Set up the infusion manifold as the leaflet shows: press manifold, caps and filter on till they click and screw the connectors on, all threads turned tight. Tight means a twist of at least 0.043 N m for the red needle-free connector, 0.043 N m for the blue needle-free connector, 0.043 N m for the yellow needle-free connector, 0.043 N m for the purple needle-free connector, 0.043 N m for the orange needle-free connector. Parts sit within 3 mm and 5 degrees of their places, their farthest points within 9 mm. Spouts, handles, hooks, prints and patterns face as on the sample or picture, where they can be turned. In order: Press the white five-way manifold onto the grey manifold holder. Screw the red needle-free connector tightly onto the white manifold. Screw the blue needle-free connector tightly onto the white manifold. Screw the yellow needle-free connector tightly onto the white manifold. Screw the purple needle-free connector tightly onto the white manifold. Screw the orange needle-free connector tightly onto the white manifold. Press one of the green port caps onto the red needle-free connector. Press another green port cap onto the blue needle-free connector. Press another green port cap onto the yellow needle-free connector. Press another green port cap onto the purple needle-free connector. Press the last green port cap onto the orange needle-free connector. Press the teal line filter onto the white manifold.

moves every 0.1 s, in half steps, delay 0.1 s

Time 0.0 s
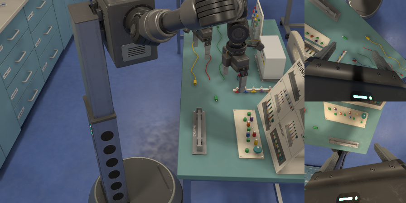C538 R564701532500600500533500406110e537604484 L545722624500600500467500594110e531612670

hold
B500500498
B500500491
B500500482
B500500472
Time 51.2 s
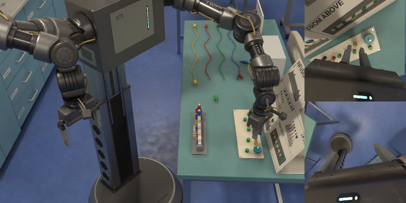C538 R434701470500600500429500429110e379604474 L594771532499600500430500429025e584673585

hold
hold
L500518500
L500534500
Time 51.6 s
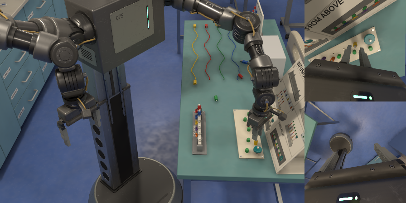C538 R434701470500600500429500429110e379604474 L594771532500600500430500429025e584673585

L499544501
L500538500
L500526500
L500514500500500500475
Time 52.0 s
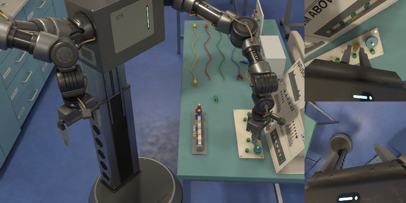C538 R434701470500600500429500429110e379604474 L594779532500600500429500429025e581679583

hold
hold
hold
L500496500
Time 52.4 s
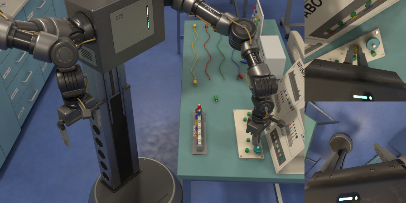C538 R434701470500600500429500429110e379604474 L594780532499600500429500429013e580679582

L500474500
L496446501500496500500
L483416508500474500500
L464406520500446500500
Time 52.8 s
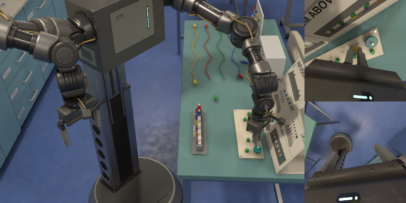C538 R434701470500600500429500429110e379604474 L594776532500600500430500429013e582676584

L438422534500418500500
L417448543500398500500e528496547
L405476548501392501500
L405490548501392501500e509514524
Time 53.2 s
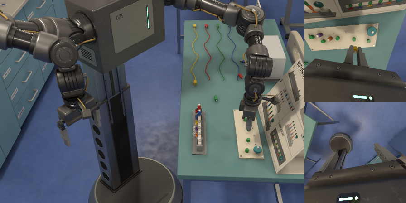C538 R434701470500600500429500429110e379604474 L583761537501600499471499404013e590671594

L404498550501394501500e505508514
L401500550501392501500e503490500
L401502550501392501500e499484490
L400502551501392501500e494482479
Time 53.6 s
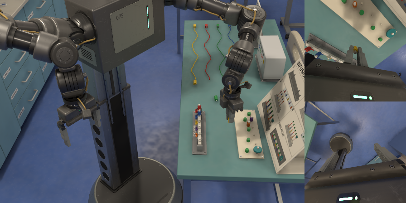C538 R434701470500600500429500429110e379604474 L563759548501600499549499413013e591671596

L400504551500392503500e487480469
L401510550500394503500e477468450
L410520547501404501500e472476444
L435532534501434501500e474502458
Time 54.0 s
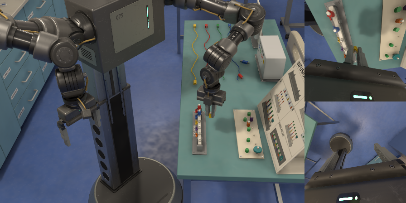C538 R434701470500600500429500429110e379604474 L546760556501600499591499458013e589667591

L464536520501466501500
L488526508501488501500
L497510503
hold
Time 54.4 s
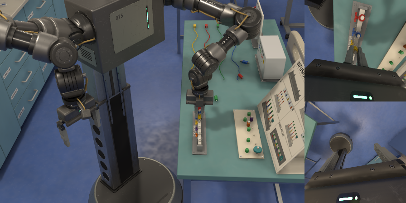C538 R434701470500600500429500429110e379604474 L538766561500600500599500488013e586669586

hold
hold
hold
L500504500
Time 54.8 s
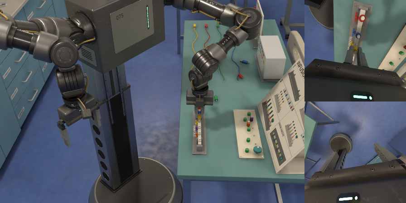C538 R434701470500600500429500429110e379604474 L537766561500600500599500488013e585669586

L501508501
L501510501
L501510501
L501510499
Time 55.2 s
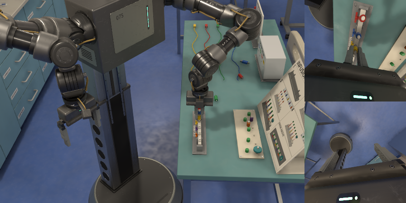C538 R434701470500600500429500429110e379604474 L537767561500600500599500488013e585670586

L500508500500506500500
L500504500500544500500
L500502500500586500500
L500502500500612500500e497486491
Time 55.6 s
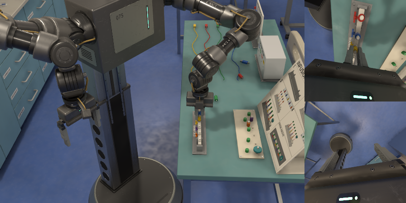C538 R434701470500600500429500429110e379604474 L538768561500600500596500471013e585671586

L500502500500620500500
L500502500500622500500
L499502501500620500500e497482489
L499502501500620500500
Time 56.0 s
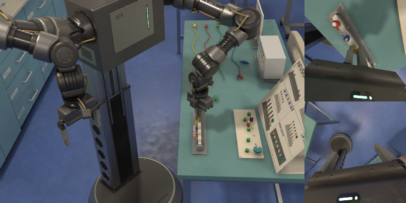C538 R434701470500600500429500429110e379603474 L538768561500600500555500417013e585669584

L499502501500620500500
L499502501500620500500
L499502501501620501500e496484490
L499502501501620501500
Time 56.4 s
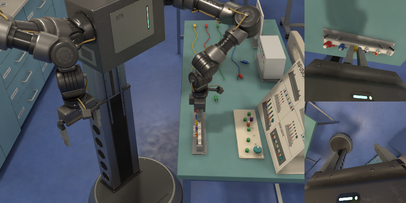C538 R434701470500600500429500429110e379604474 L538768561500600500469500405013e584665582

L499502501500620500500
L499502501500620500500
L499502501501620501500e503502503
L499502501500620500500
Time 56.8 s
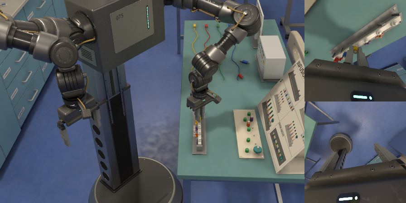C538 R434701470500600500429500429110e379604474 L538768561500600500415500448013e583663581

L499502501500620500500
L500502503500620500500e501502501
L500502503500618500500e501508504
L500502503500620500500
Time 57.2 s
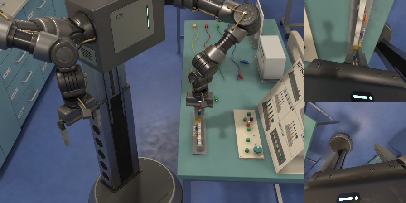C538 R434701470500600500429500429110e379604474 L538769561500600500406500535013e583663581

L500500503500620500500
L500500503501620499500e500510503
L501500501501620499500
L501500501500620500500
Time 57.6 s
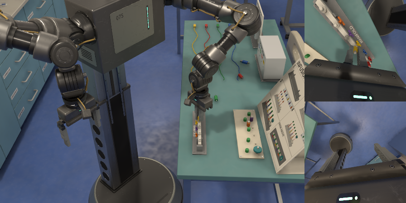C538 R434701470500600500429500429110e379604474 L537769561500600500451500587013e583663581

L501500501500612500500
L501500501500576500500
hold
L500500500500508500500
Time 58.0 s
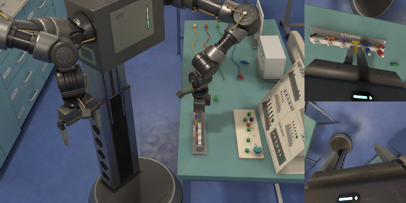C538 R434701470500600500429500429110e379604474 L537769561500600500521500598013e583662580

hold
hold
L501500501500498500510
hold
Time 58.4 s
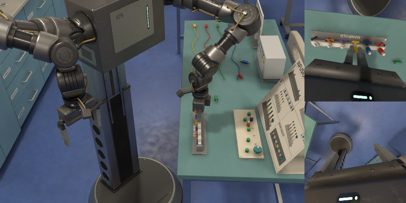C538 R434701470500600500429500429110e379604474 L537769561500600500523500597013e583662580

hold
L500500500
L500500500500478500500
L500500500500436500500e499506501
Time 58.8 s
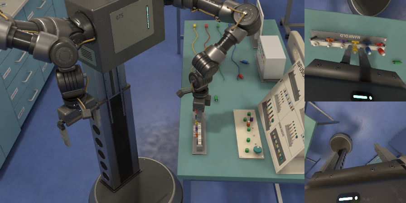C538 R434701470500600500429500429110e379604474 L538769561500600500521500598023e583663580

L500500500500402500500
L500500500500386500500
L500500500500386500500
L500500500500384500500
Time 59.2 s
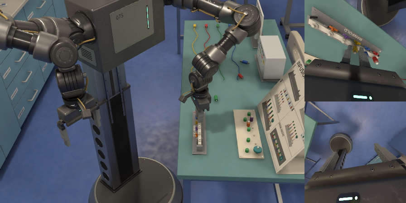C538 R434701470500600500429500429110e379604474 L538769561500600500468500595023e584664582

L499500501500384500500e503510506
L499500501500384500500
L499500501500384500500
L500500500500384500500
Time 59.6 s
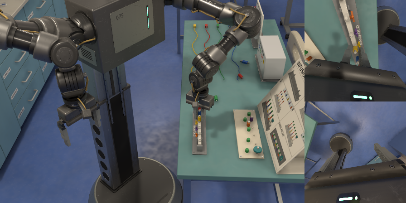C538 R434701470500600500429500429110e379604474 L538769561500600500407500536023e585668584

L500500500500386500500
L501500501501386499500
L500500500500384500500e500512506
L500500500500384500500
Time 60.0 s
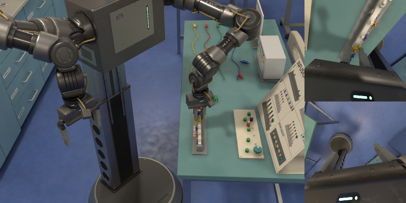C538 R434701470500600500429500429110e379604474 L538769561500600500408500461023e585671586

L500500500500386500500
L500500500501386499500
L500500500500384500500
L500500500500384500500e500512506
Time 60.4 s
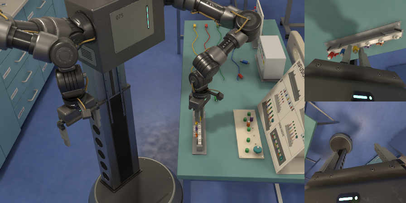C538 R434701470500600500429500429110e379603474 L538769561500600500461500408023e586674588

L500500500500384500500e500500500
L500500500500386500500e496488490
L500500500500386500500
L499500501500386500500
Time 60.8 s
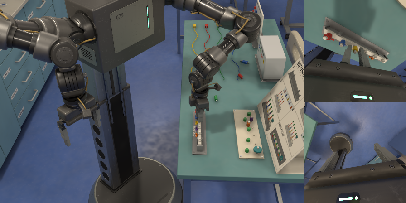C538 R434701470500600500429500429110e379604474 L538769561500600500536500407023e586674587

L500498500500384500500e500510506
L500500500500384500500e497494494
L501500501500408500500e499482490
L500500500500448500500
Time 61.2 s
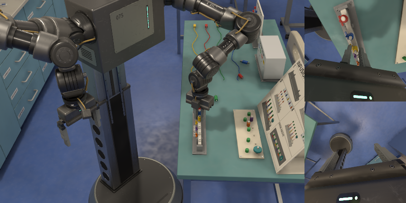C538 R434701470500600500429500429110e379604474 L538769561500600500591500458023e585674587

hold
hold
L501500501500502500477
hold
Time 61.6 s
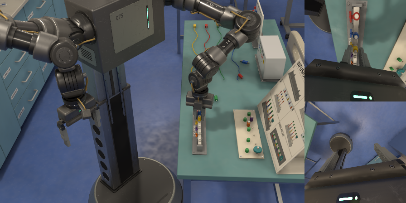C538 R434701470500600500429500429110e379604474 L537769561500600500596500471023e585673587

hold
hold
hold
hold
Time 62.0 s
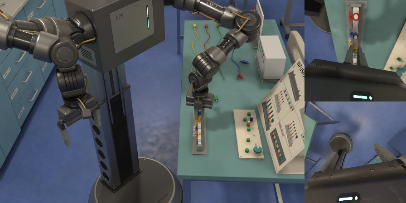C538 R434701470500600500429500429110e379604474 L538769561500600500596500470013e586673587

L500500500500524500500
L500500500500568500500
L500500500500604500500
L500500500500622500500e499480490
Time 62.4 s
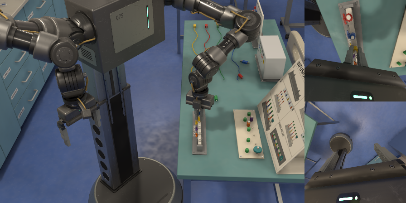C538 R434701470500600500429500429110e379604474 L538769561500600500578500438013e585672586

L499500501500624500500
L499500501500622500500
L499500501501622499500
L499500501501624499500e495482486
